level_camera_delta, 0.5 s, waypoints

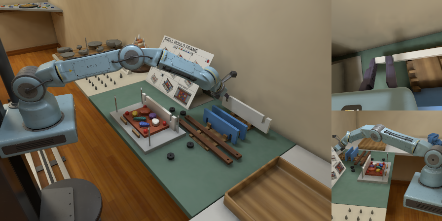R 295 558 990, 61 67 42, 55 2 -84, 21. Base. Camera 657, 0 55 84, 100 0 0

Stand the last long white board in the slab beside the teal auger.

R441434464499500499479 B500500500
